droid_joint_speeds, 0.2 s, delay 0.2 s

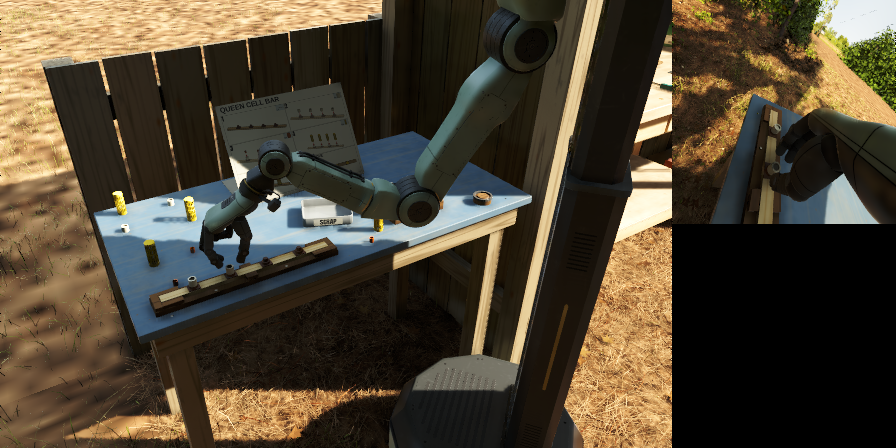R joints -29 23 96 2 -82 -2, 621 329 914, 0 0 -100, 85 52 0, 28, tips 20 33 149, 30 81 150, 8 80 150, -13 49 77. Torso joints 656. Base. Camera -4 1171 1641, 33 -78 -53, -93 -38 -2

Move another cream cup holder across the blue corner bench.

[0.00, 0.02, 0.03, 0.00, -0.05, 0.00, 0.76, 0.000, 0.000, 0.000, 0.000, 0.000, 0.000, 0.000, 0.000, 0.000, 0.000, 0.000, 0.000, 0.000, 0.000, 0.000, 0.00]
